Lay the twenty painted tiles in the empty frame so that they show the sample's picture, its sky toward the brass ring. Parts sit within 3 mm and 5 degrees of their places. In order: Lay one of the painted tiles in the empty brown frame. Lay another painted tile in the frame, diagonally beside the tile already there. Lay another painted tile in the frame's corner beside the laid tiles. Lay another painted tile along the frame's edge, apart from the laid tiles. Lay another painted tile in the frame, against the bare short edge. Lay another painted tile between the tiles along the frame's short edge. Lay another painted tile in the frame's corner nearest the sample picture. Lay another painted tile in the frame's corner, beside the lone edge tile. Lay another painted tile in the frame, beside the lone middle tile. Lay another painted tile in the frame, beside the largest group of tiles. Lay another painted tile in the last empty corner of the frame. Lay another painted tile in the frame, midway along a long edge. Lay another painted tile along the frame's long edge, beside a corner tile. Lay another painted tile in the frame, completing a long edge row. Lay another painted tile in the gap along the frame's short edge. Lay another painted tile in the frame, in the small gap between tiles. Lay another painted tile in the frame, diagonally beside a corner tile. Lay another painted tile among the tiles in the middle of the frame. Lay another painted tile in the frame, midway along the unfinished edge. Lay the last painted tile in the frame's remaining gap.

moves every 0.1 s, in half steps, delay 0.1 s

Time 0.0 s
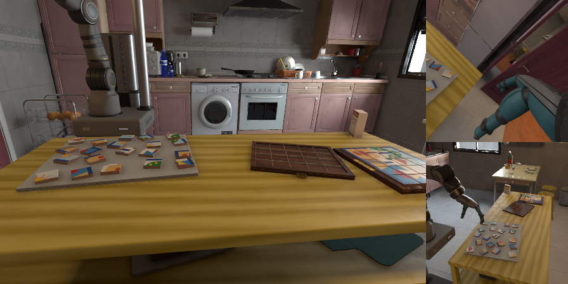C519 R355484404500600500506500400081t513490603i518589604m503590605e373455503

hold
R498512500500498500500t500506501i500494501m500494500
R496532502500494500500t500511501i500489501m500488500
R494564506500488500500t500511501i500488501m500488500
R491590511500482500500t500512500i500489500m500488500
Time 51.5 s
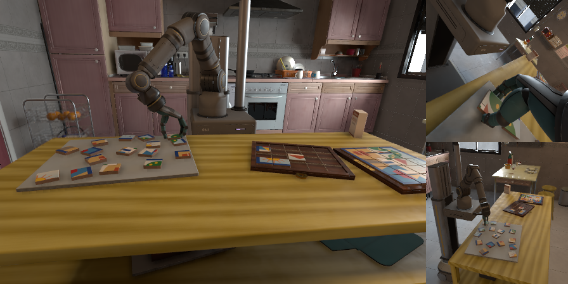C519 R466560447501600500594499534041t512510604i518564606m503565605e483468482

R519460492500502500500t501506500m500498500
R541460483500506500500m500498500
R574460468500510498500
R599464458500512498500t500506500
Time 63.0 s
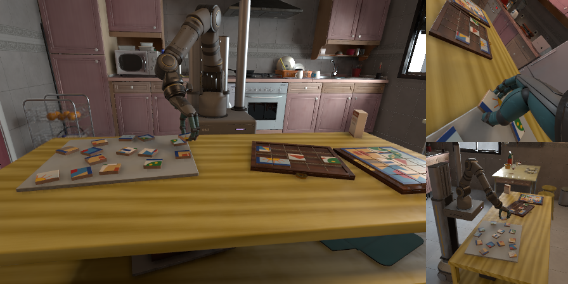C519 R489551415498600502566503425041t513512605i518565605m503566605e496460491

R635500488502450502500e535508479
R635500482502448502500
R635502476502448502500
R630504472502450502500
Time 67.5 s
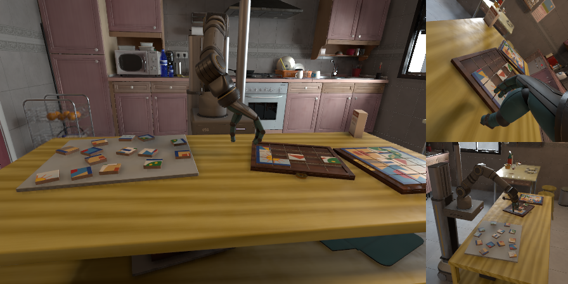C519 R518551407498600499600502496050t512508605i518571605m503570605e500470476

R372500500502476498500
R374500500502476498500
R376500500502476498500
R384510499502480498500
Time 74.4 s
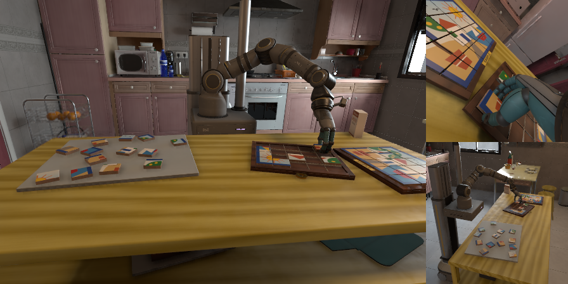C519 R589561421498600506484505402042t512510604i518565605m503564605e558488511

R498496498t500498500i500502500m500503500
R498492498t500497500i500503500m500503500
R498480500i500505500m500505500
R496468500t500499500
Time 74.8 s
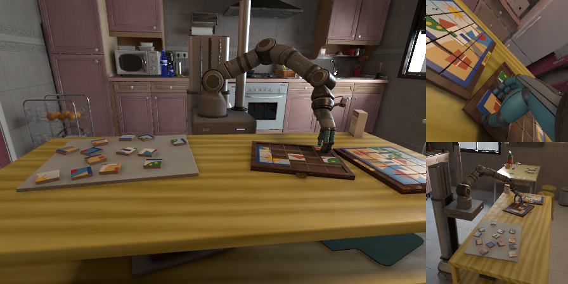C519 R589559421498600506484505401049t512507605i518569605m503569605e557487511

R478464504500508500500
R454466506500518500500e494484521
R421468512500534500500e492482531
R393468516500546500500e491480535
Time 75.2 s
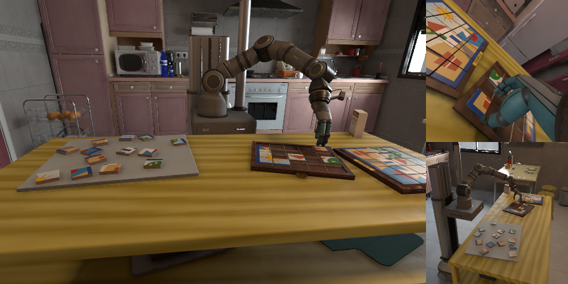C519 R582554422498600506474505404051t512507604i518570605m503571605e556484514

R371478520498556500500
R361488521498560500500
R355498519498562500500
R353498517498564502500
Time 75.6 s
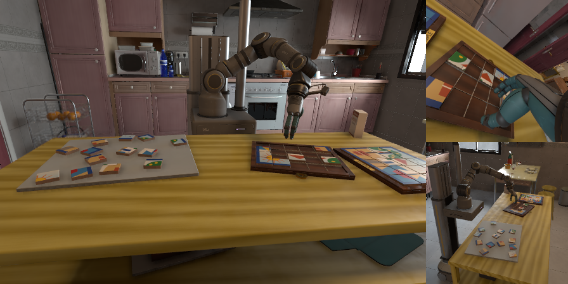C519 R554551426502600505437505422051t512507604i518570605m503571605e554481520

R350500512498568502500
R352500503498570502500
R349500496498570502500e511520455
R351500491500568502500
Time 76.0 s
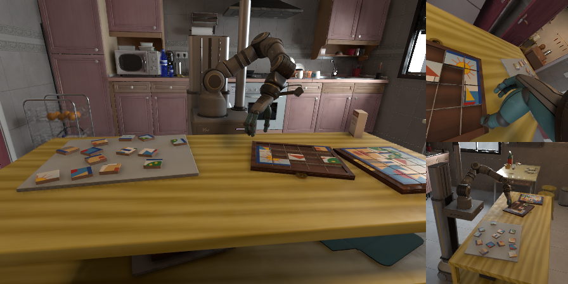C519 R531551426502600503413503451051t512507604i518570605m503571605e555482516

R353500493500566502500
R353500497500564502500
R352500505498560504500
R352500511498558504500
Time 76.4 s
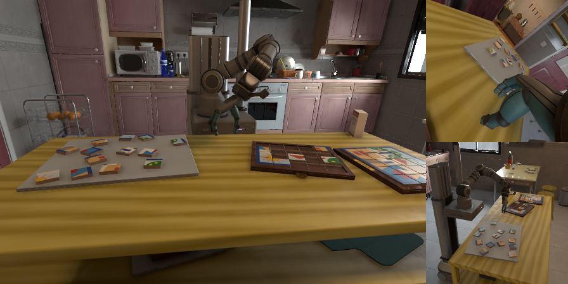C519 R504551425502600502401502490051t512507604i518570605m503571605e554485502

R355500521500556504500
R358500531500556502500
R361500541500554502500
R361500547498554502500
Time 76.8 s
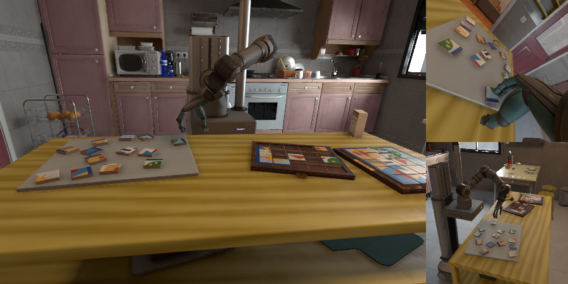C519 R475551431501600501404501529051t512507604i518570605m503571605e548486488

R363500551500556502500e448518422
R367502550500558504500
R377510546500554504500
R392520536500546502500
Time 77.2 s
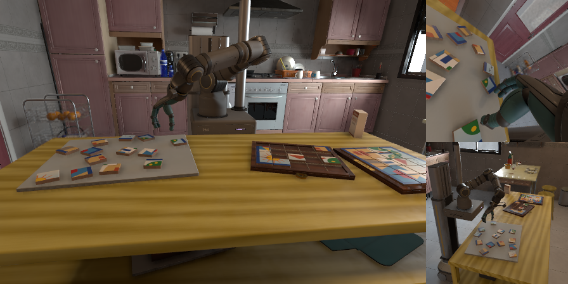C519 R454552439500600501418500558051t512507604i518570605m503571605e537490474

R418522524500536502500
R443520514500524502500
R470516506500512502500
R488514503
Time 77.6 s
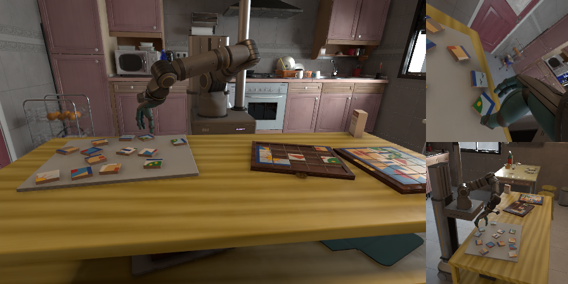C519 R441556443499600501430499572051t512507604i518570605m503571605e528493466

R498510500
R500506500500500500500
hold
hold
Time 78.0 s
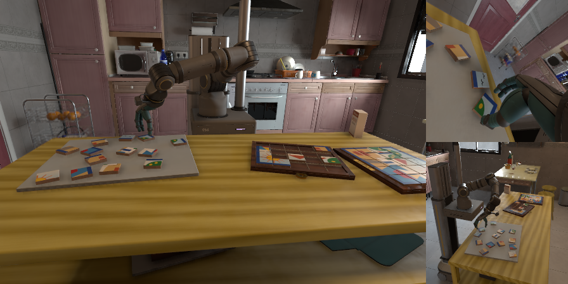C519 R441557443499600501430499572051t512507604i518570605m503571605e528494466

hold
R500512498
R502524498
R502528498
R500520500
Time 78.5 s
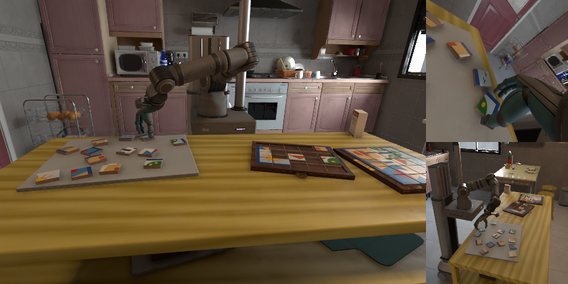C519 R442561443499600501430499572051t512507604i518570605m503571605e528495465

hold
hold
R500500500
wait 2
R500502500t500506500i499494500m500494500
R500504500t500511500m500490500
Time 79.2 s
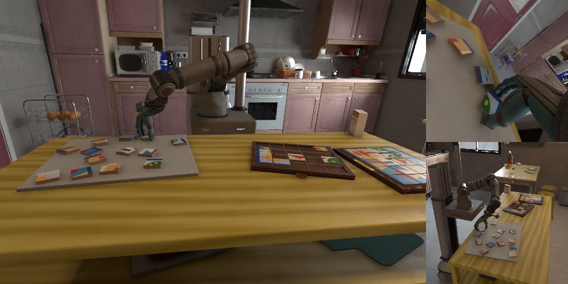C519 R442562443499600501430499572049t512508605i518569605m503570605e528496465

Rt500505500m500495500
Rt500505500i500495500m500495500
R498502500t500501499i500499500m500499499
R498500500t501505499i500498500m500498499
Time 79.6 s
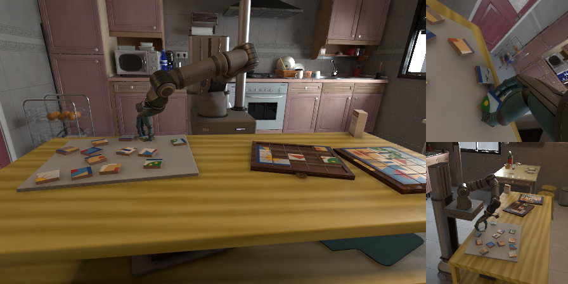C519 R442562443499600501430499572041t512511605i518565605m503564605e527496465

R498486500
R502470498500498500500i500498500m500498500
R515462491500488500500t500505500
R533464481500474500500
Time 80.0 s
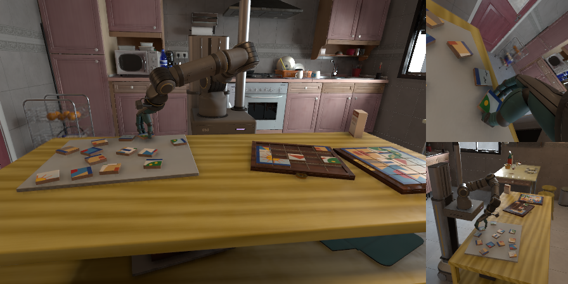C519 R443557442499600501427499569041t513511604i518565605m503565605e528494466

R554462468500456500500
R573462454500442500500
R588472443502432502500e563474565
R595486434502426502500e557480564
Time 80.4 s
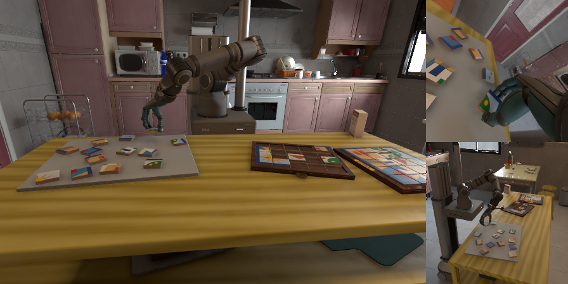C519 R457551433498600501407498538041t513511604i518565605m503565605e538488476

R599494426500424502500
R600498424500424500500
R604500424500424500500
R607500428500424500500
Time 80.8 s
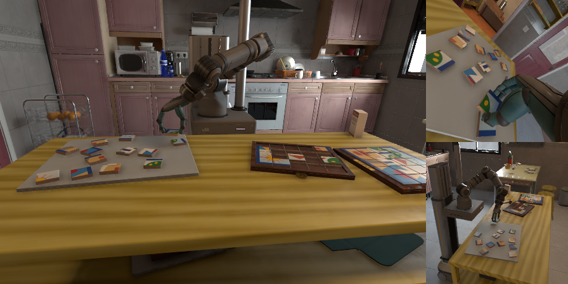C519 R473551422498600500400498496041t513511604i518565605m503565605e545484487

R609500433500424500500
R610500439500424500500
R610500445500422500500
R609500452498422500500
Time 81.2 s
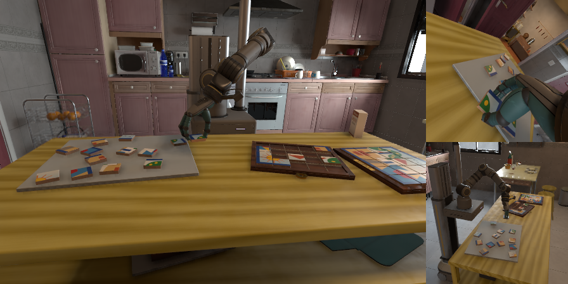C519 R494551410497600499414497449041t513511604i518565605m503565605e546479494

R605498458498424498500
R602498464498424498500
R600500472500424498500
R597500479500424500500
